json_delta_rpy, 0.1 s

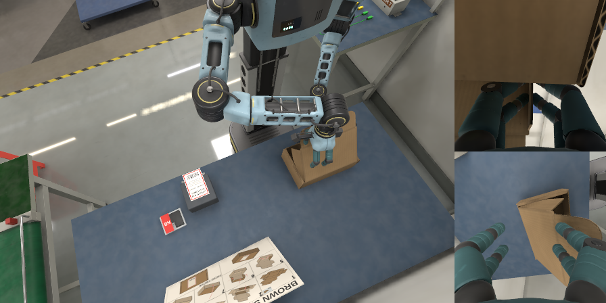R 474 -94 1053, 8 1 -100, -96 26 -8, 69, tips 19 -43 131, 19 43 131, -19 43 131, -19 -42 131. L 437 109 924, 99 7 -9, -7 99 -7, 0, tips 19 8 130, 19 -6 131, -19 -8 130, -19 7 130. Base. Camera 684 -427 1811, -39 8 -92, 36 93 -7

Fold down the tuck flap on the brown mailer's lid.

{"right": {"position": {"x": -4.3, "y": 28.2, "z": 3.9}, "rotation": {"roll": 0.0, "pitch": 0.7, "yaw": 2.3}}}
